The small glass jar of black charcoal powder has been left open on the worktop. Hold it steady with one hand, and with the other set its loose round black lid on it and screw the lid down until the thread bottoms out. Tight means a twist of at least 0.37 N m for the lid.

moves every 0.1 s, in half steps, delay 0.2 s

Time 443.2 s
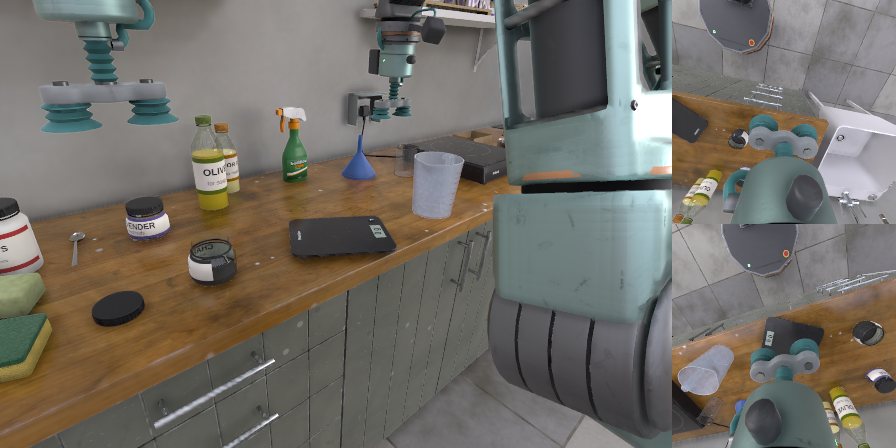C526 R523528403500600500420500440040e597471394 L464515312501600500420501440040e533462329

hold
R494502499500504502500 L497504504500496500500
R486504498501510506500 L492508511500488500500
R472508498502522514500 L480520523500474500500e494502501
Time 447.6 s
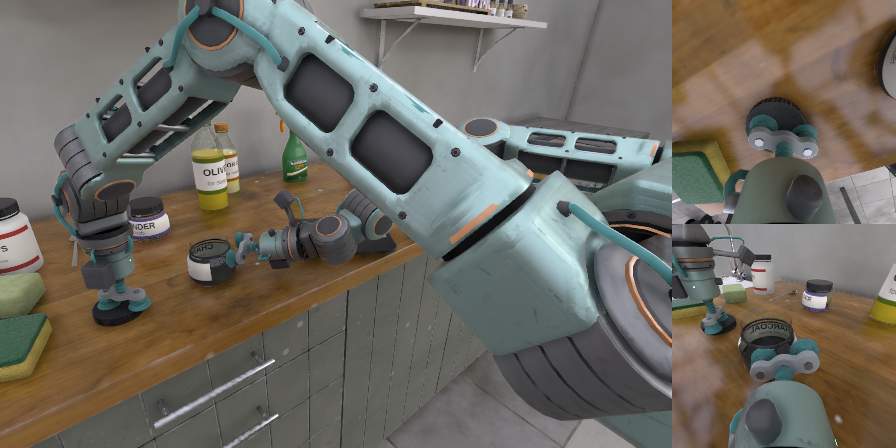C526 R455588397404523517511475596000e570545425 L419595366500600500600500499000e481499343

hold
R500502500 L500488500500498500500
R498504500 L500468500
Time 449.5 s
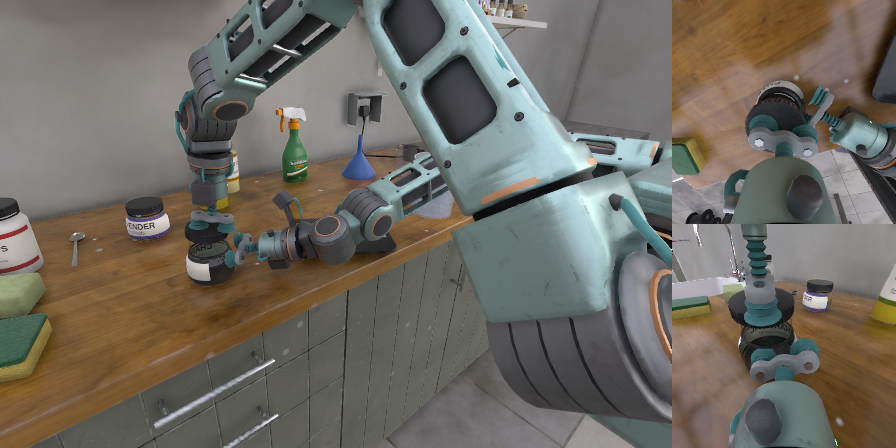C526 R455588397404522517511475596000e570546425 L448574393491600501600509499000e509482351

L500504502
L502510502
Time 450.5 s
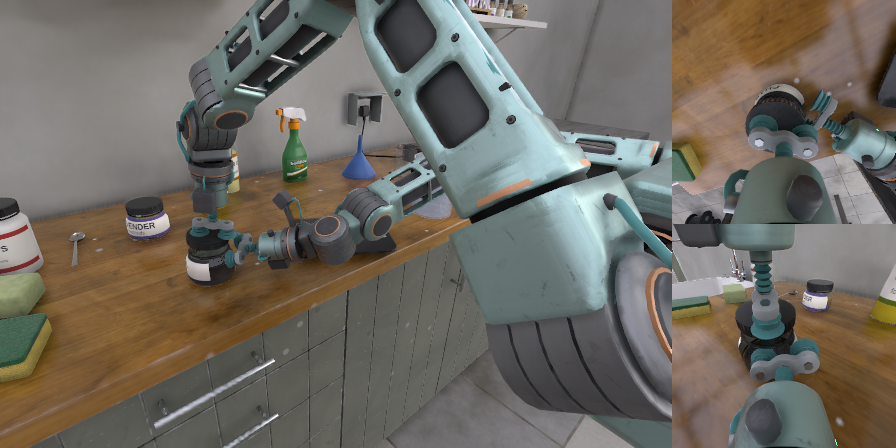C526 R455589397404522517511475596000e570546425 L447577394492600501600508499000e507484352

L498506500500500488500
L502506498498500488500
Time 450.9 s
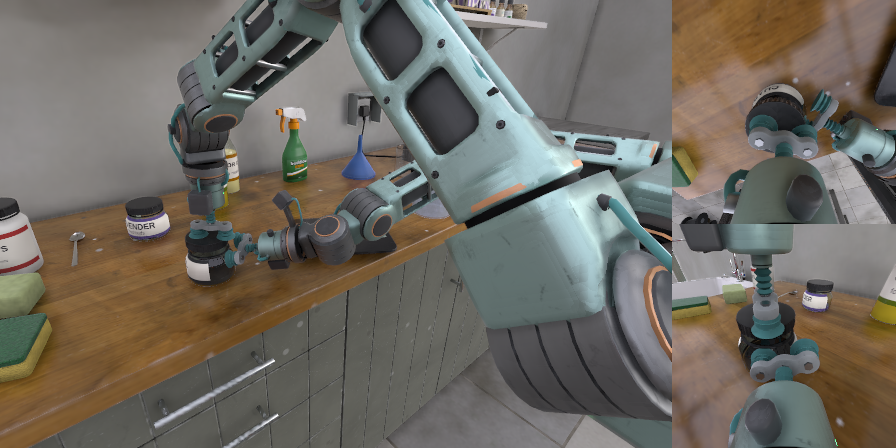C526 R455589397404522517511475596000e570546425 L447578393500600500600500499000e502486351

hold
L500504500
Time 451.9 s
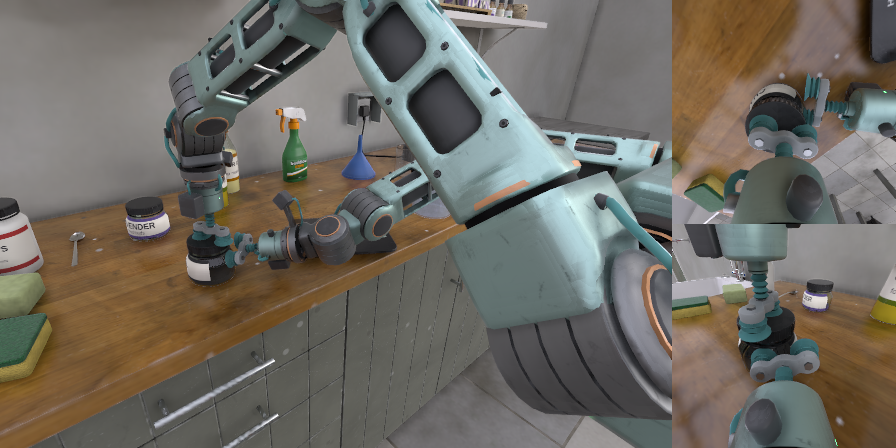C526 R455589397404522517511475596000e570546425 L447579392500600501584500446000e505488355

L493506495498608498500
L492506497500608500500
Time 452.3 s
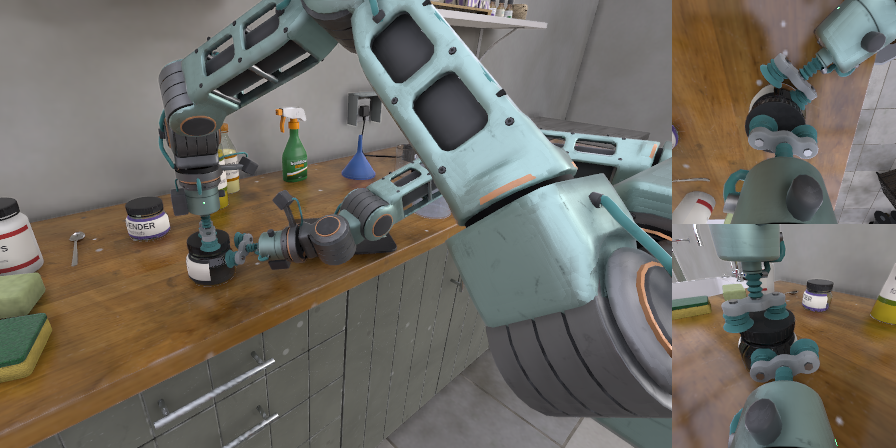C526 R455589397404522517511475596000e570546425 L446579391500600501521501402000e506491358

L492504503498610500500e502530527
L491504505498608500500e504532529
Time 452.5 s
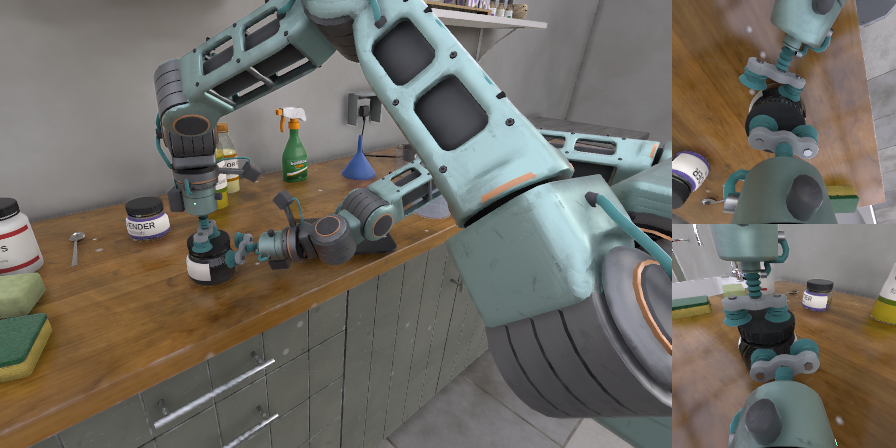C526 R455589397404522517511475596000e570546425 L445579391500600501481501402000e506493360

L493504507500608500500
L495504509500610500500
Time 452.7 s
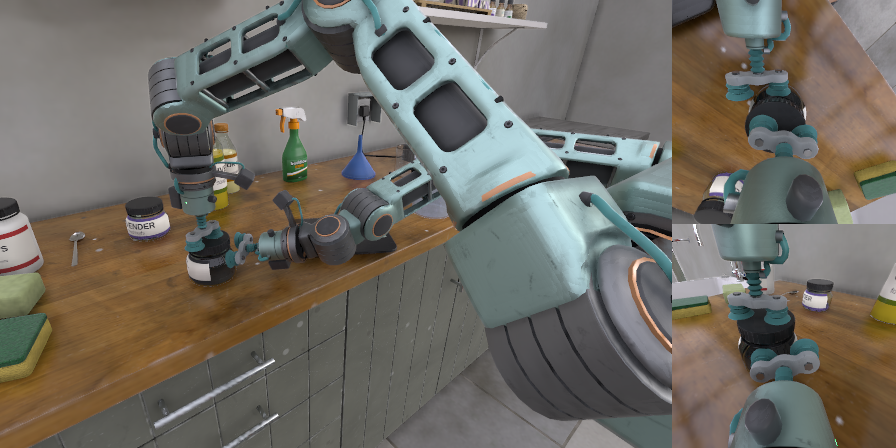C526 R455589397404522517511475596000e570546425 L444580391501600500444501417000e506496363

L497504510500610500500
L499504510500608500500
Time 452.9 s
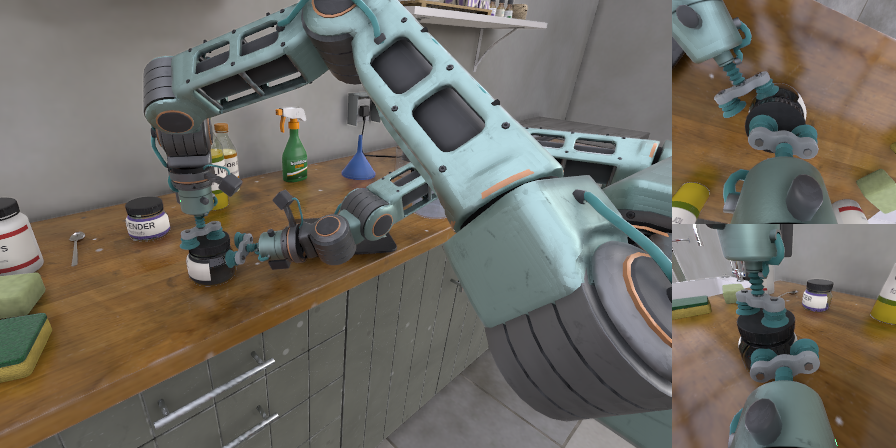C526 R455589397404522517511475596000e570546425 L443580392501600500416501445000e505499365

L500506512500608502500
L502506512502608502500
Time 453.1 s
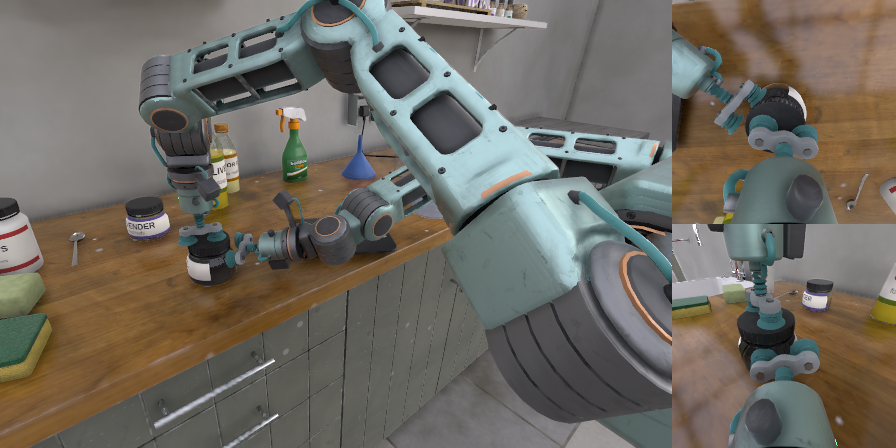C526 R455589397404522517511475596000e570546425 L442580392501600500402501482000e505501366

L505506511502608500500e508514511
L505508511500608500500e509506505
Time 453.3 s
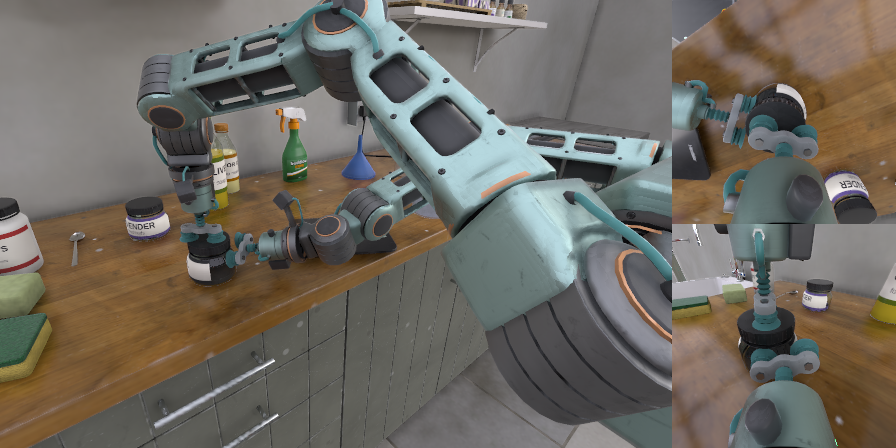C526 R455589397404522517511475596000e570546425 L443580394501600500405501531000e505504368

L507508509502608500500e510500503
L507508507502602500500e513504508
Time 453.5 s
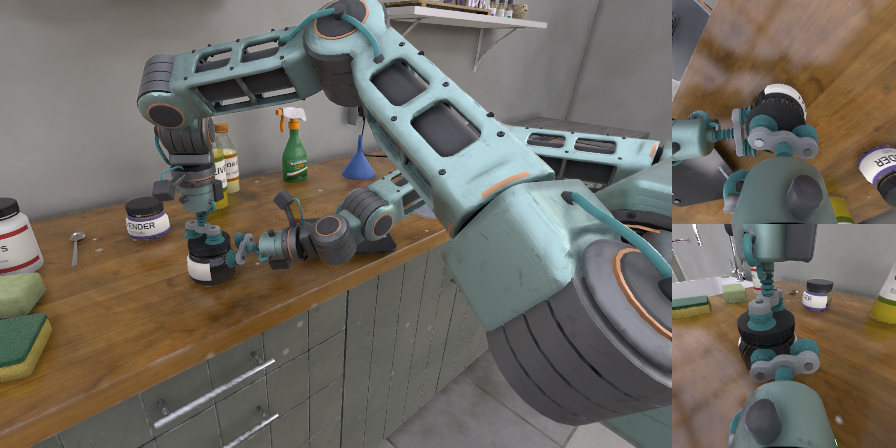C526 R455589397404522517511475596000e570546425 L443580394501600499419501558000e505504368

L507510505502594500500e513504508
L506510503502584500500e513504508
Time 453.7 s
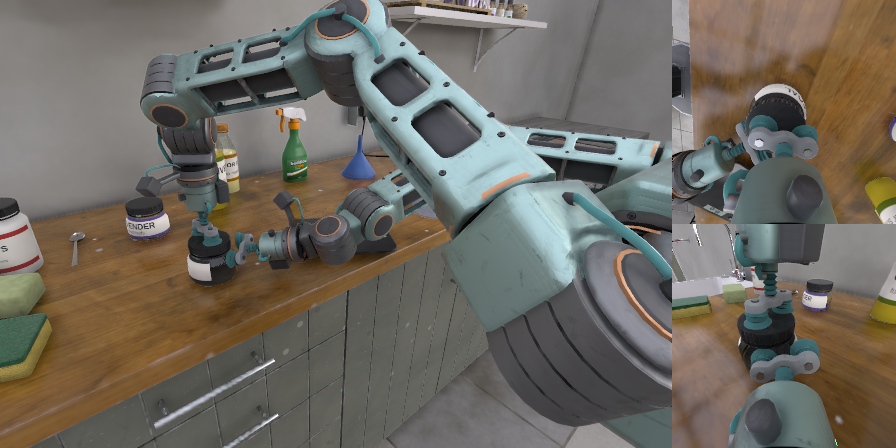C526 R455589397404522517511475596000e570546425 L444580395501600499446501584000e506505369

L504510501502572500500e512498504
L504510499502558498500e510500503
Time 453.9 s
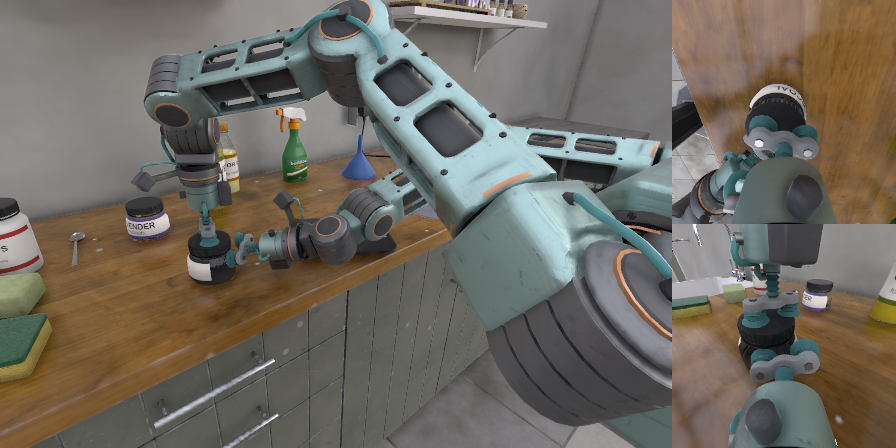C526 R455589397404522517511475596000e570546425 L445580395500600499481501598000e507505369

L502510498502548498500e509504505
L502510498502540498500e508502503
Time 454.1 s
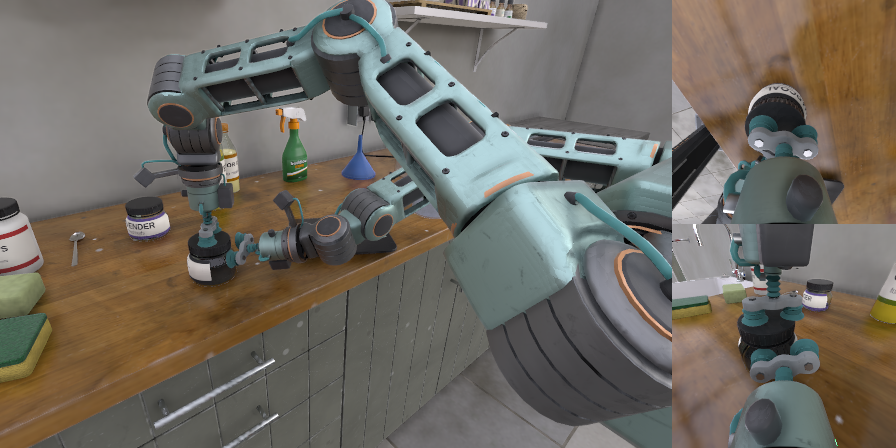C526 R455589397404522517511475596000e570546425 L445580395500600499497501600000e507504369

L502510498502532498500e506496499
L500510498502528498500e506496499
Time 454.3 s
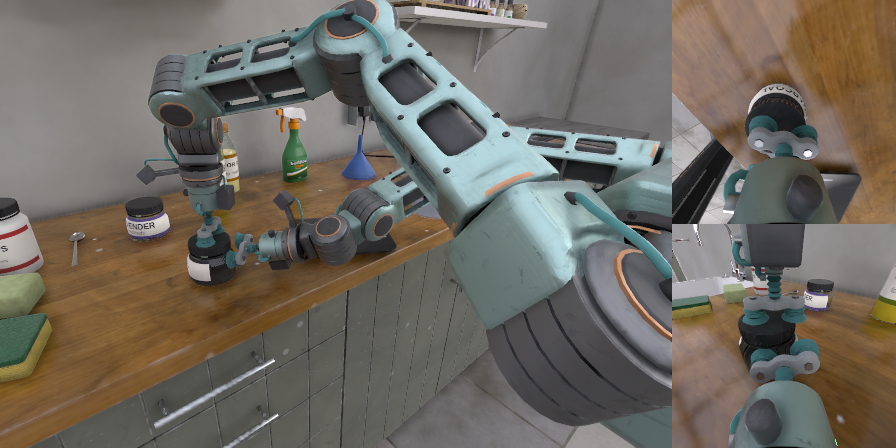C526 R455589396404523517511475596000e570546425 L445580395500600499510501599000e508504370

L500510498502522498500
L498510498502514498500
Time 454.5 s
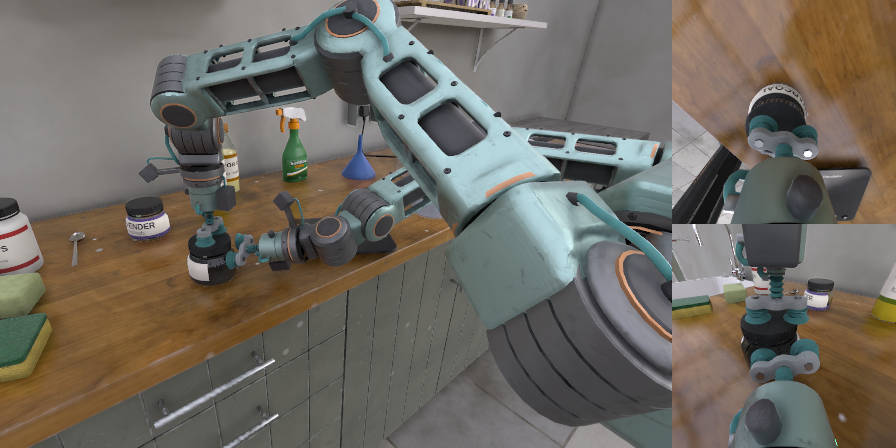C526 R456589396404523517511476596000e569546425 L446580395500600499521501598000e508504369

hold
hold
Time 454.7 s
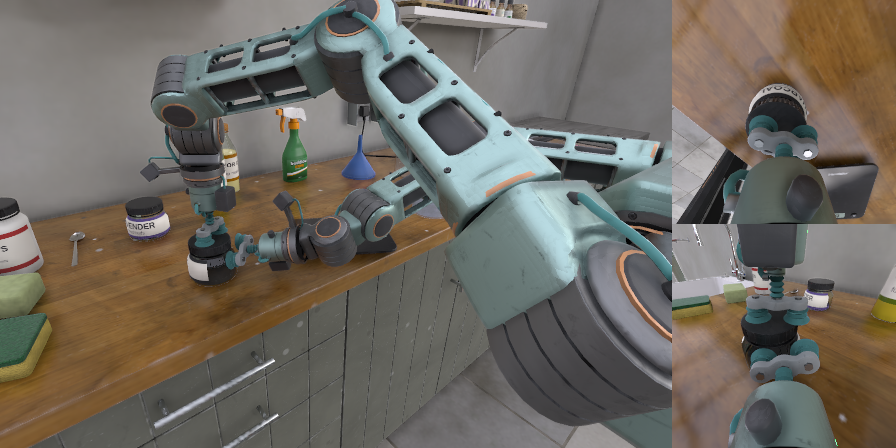C526 R455589396404523517511475596000e569546425 L446580395500600499523501597000e508504369

R497502510502502500530 L498506498502502500530
L498504498502500500500
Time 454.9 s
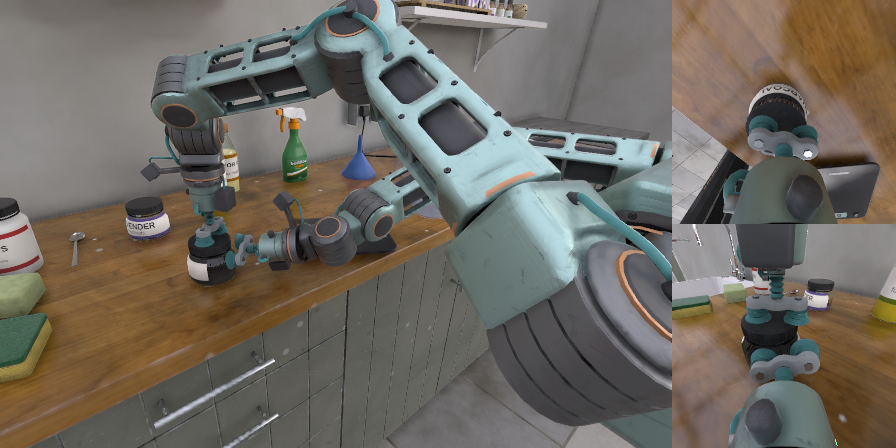C526 R455589396404523517511475596000e569546425 L446580395500600499523501597000e508504369

L498502498
L498500498
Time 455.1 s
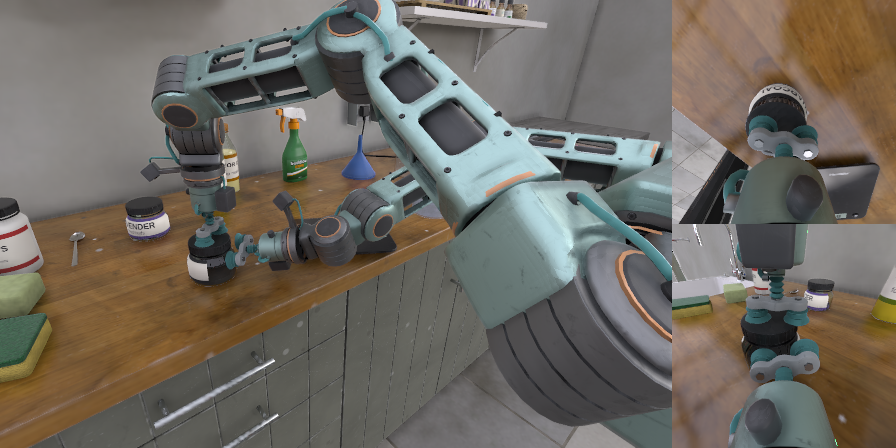C526 R455589396404523517511475596040e570546425 L446580395499600499522501597000e509504370

R504498499 L500490500
R513496496 L502478498
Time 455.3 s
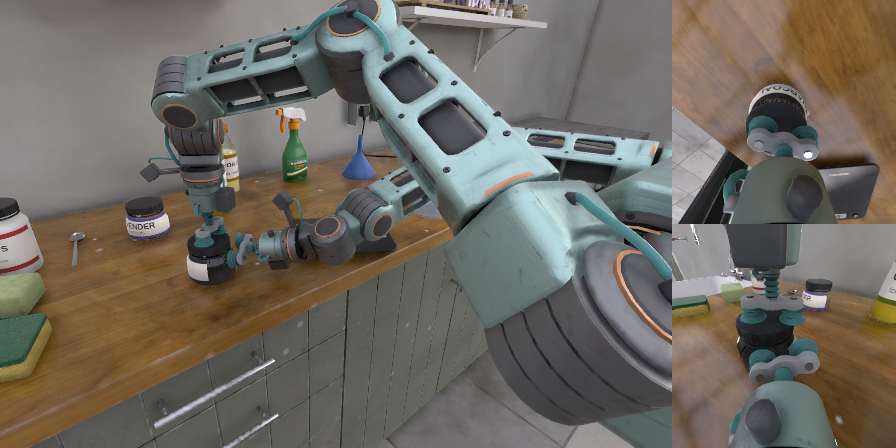C526 R455589397404523518512475596040e570546425 L445580395500600500523500597040e509504370

R525494495 L502462498
R535492493 L502448498e499466478
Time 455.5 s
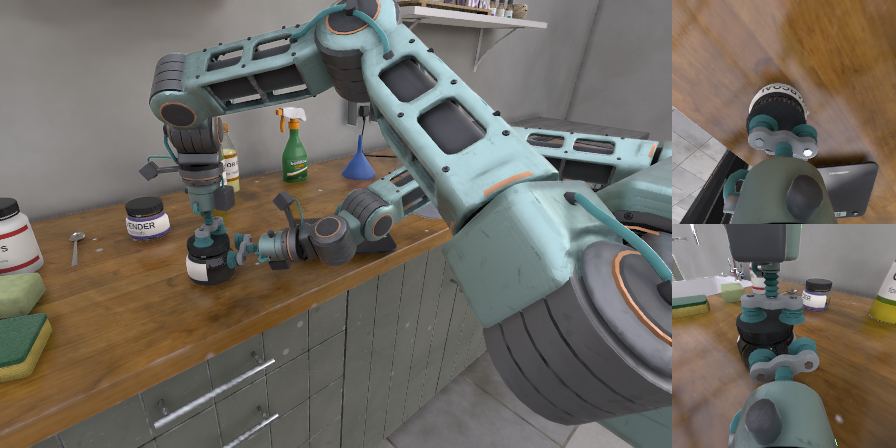C526 R456589397404523518512475596040e570545426 L445578395500600500523500597040e509502369

R544486490 L505438497e500456470
R546480490 L507432493
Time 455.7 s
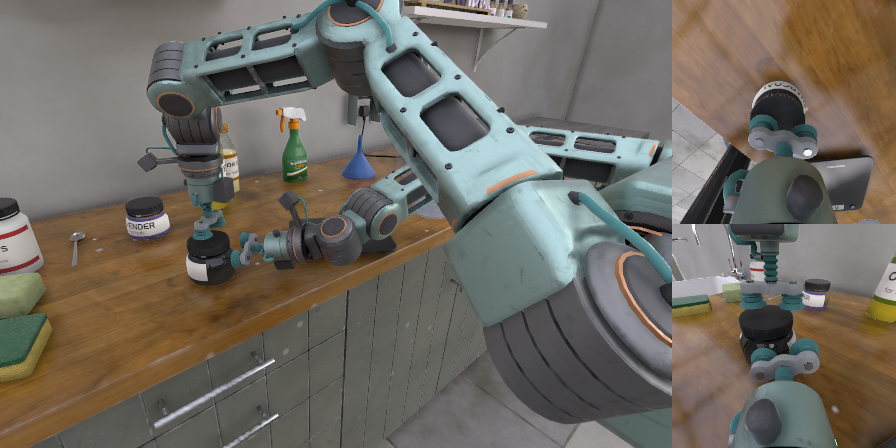C526 R460588396404522518512475596040e572544428 L446573395500600500523500597040e509499367

R546474490 L512434488
R542470492 L516440484
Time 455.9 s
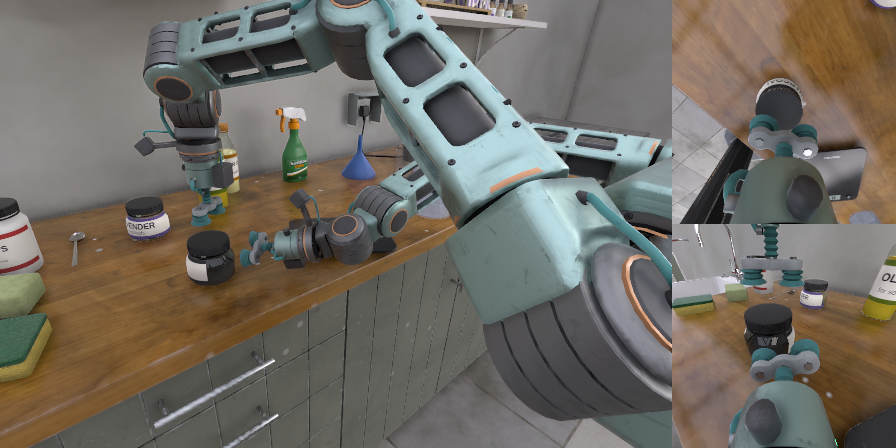C526 R466585395404522518512474596040e574542431 L447564394500600500524500597040e510494364

R531474494 L516456486e516464476
R519480497 L512472490e511472479
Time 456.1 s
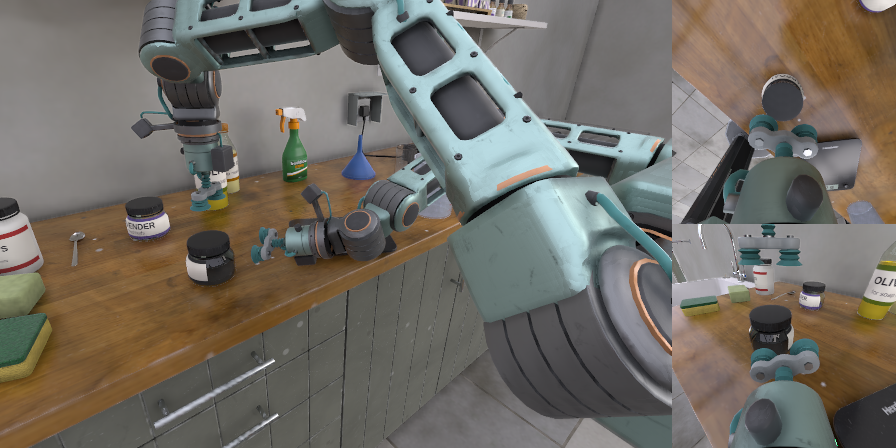C526 R470583394404522518512475596040e577540434 L448559392500600500523500597040e511490361

R508492497 L505488493
hold
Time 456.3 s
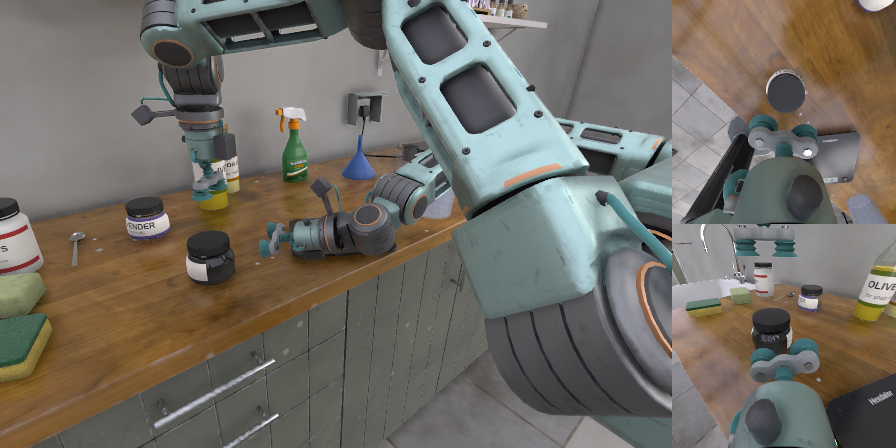C526 R472580394404522518512474596040e578539435 L450555391500600500524500597040e513487359

hold
hold
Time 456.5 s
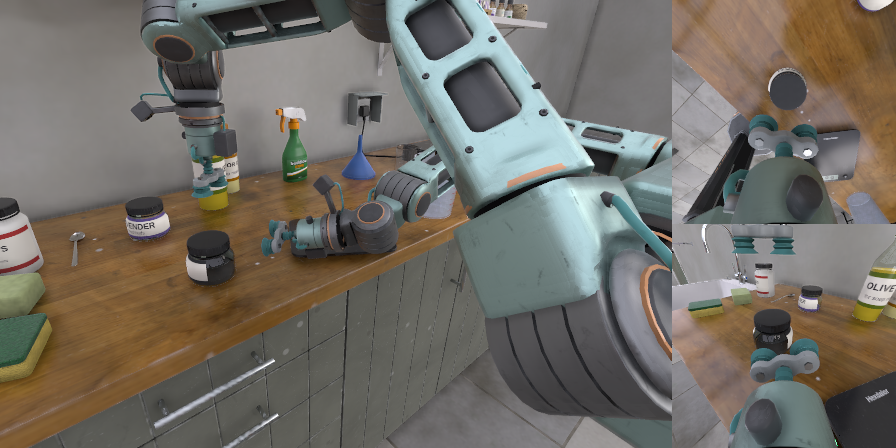C526 R472580394404522518512474596040e578539435 L450555391500600500524500597040e513487359

L502500500
hold
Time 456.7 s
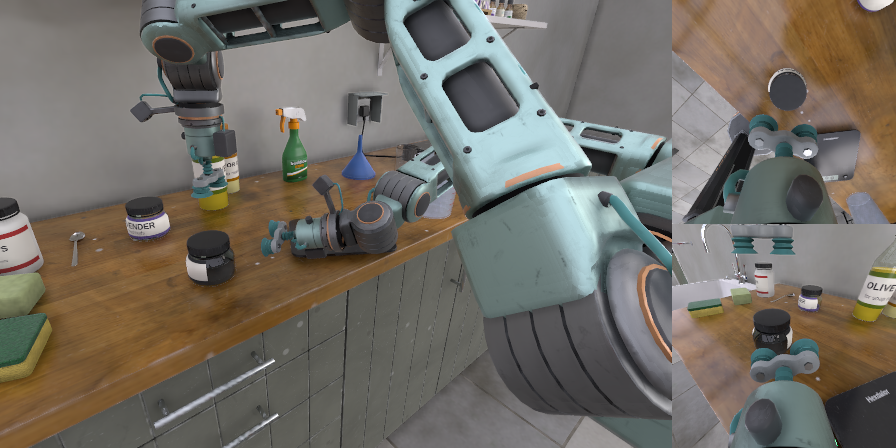C526 R472580394404522518512475596040e578539435 L450555391500600500524500597040e513487359

hold
hold
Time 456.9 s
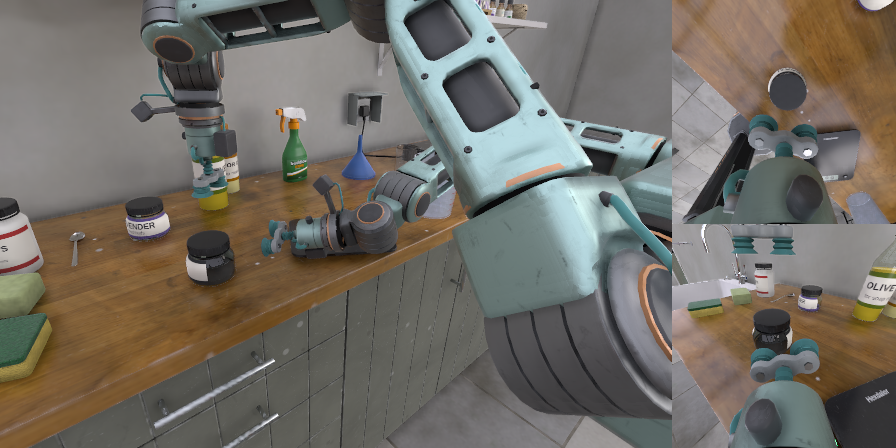C526 R472580394404522518512475596040e578539435 L450555391500600500524500597040e513487359

hold
hold
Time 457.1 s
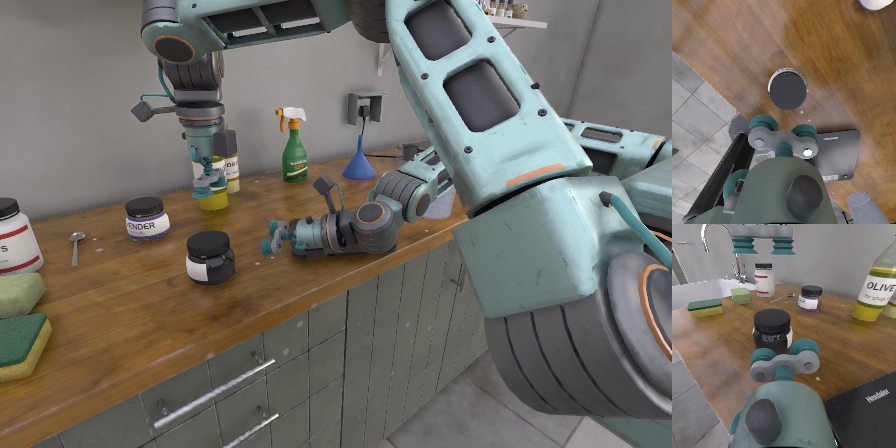C526 R472580394404522518512475596040e578539435 L450555391500600500524500597040e513487359

hold
hold
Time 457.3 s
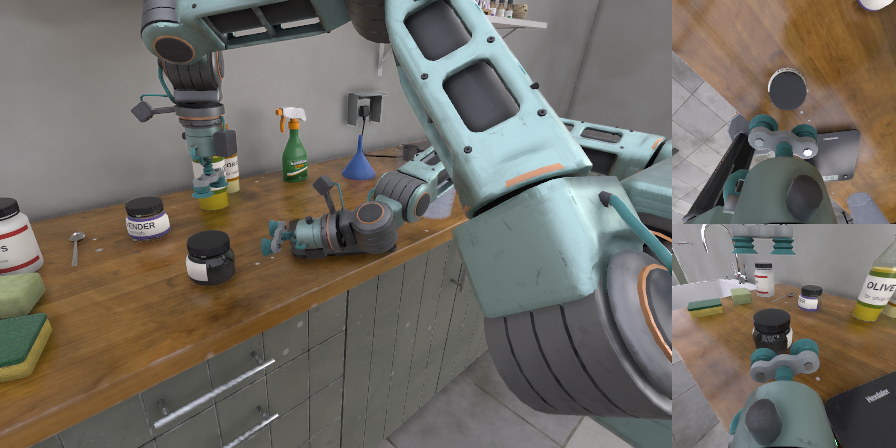C526 R472580394404522518512475596040e578539435 L450555391500600500524500597040e513487359

hold
hold
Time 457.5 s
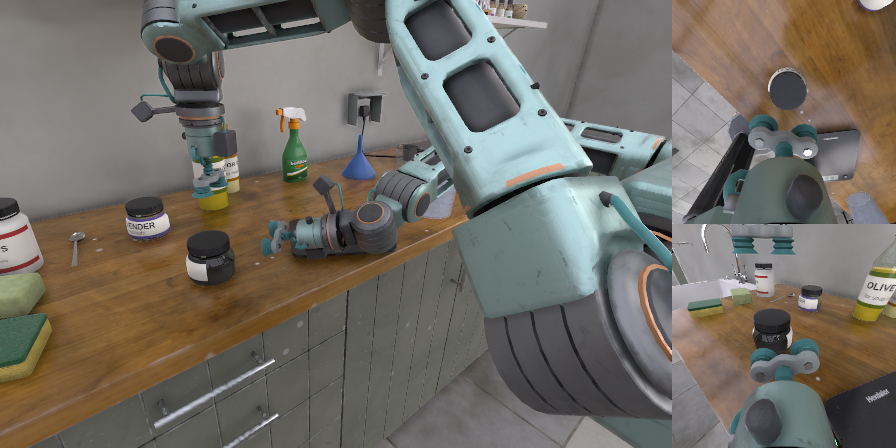C526 R472580394404522518512475596040e578539435 L450555391500600500524500597040e513487359

done
